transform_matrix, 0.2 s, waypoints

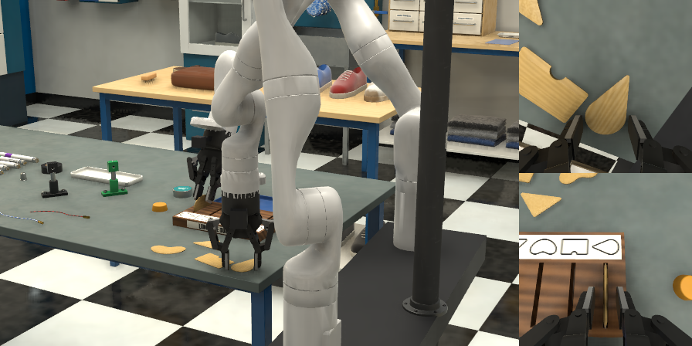R 509 -124 58, 3 50 -87, 100 -7 0, 24. L 282 142 23, 0 0 -100, -93 -36 0, 51. Camera -437 1580 672, 41 -87 -28, -91 -42 -1
right matrix: 0.063 0.997 0.034 0.509 0.863 -0.071 0.500 -0.124 0.501 -0.002 -0.866 0.058; gripper: 0.024
left matrix: 0.364 -0.931 -0.002 0.282 -0.931 -0.364 0.003 0.142 -0.003 0.001 -1.000 0.023; gripper: 0.051

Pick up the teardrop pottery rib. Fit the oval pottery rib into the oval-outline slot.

right matrix: 0.070 0.997 0.038 0.509 0.863 -0.080 0.499 -0.125 0.501 -0.002 -0.866 0.058; gripper: 0.000
left matrix: 0.356 -0.935 -0.002 0.282 -0.935 -0.356 0.003 0.142 -0.003 0.001 -1.000 0.023; gripper: 0.040
